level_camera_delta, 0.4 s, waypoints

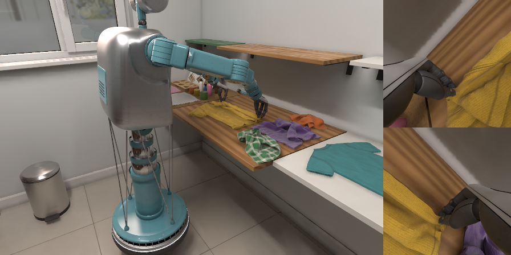R 382 517 1295, 0 100 0, 87 0 49, 0, tips 15 39 125, 22 49 125, 4 50 125. L 201 517 1596, 0 100 0, -89 0 -45, 0, tips 15 -40 125, 22 -52 126, 6 -51 126. Base. Camera 1328, -1 41 91, 100 2 0

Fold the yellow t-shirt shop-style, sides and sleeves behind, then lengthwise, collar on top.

R506498503502500497500t506540478i496473485m501487493 L507497504502500497500t506459477i496526486m498514492 B500500500
